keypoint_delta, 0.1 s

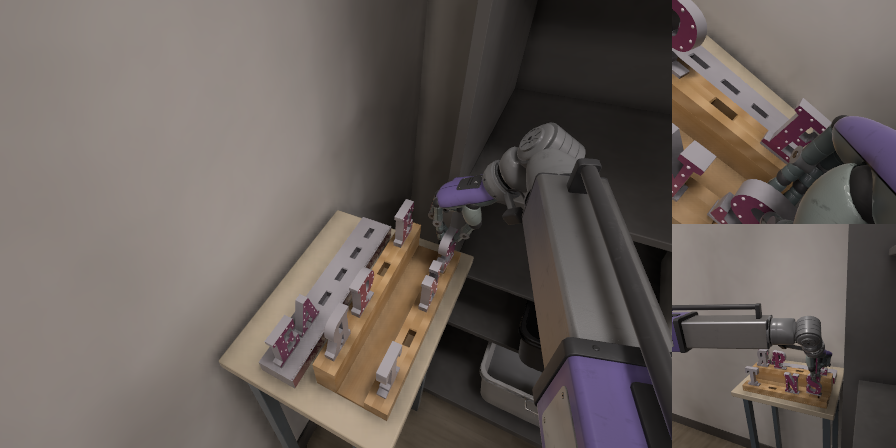R 170 552 504, 0 100 0, -87 0 50, 11, tips 15 34 121, 23 61 122, 6 60 123, -8 29 70, -16 30 60. Base. Camera 673, -5 71 70, 100 7 0

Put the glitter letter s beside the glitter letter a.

R488459497491500506511500495t501513495i499494498m500492497r500499496l500501499 B500500500
